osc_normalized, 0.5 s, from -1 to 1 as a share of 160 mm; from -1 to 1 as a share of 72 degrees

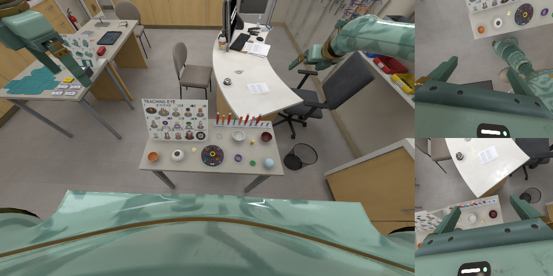R 661 -397 532, 58 0 -82, 0 -100 -1, 110. L 384 358 670, 0 0 -100, -42 -91 0, 110. Base. Camera 81 -2 881, 52 2 -86, 4 -100 0

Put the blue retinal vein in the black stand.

[-0.001, 0.003, 0.001, 0.000, 0.000, 0.000, -1.00, -0.002, 0.003, 0.000, 0.000, 0.000, 0.000, -1.00, -0.001, 0.009, -0.001]
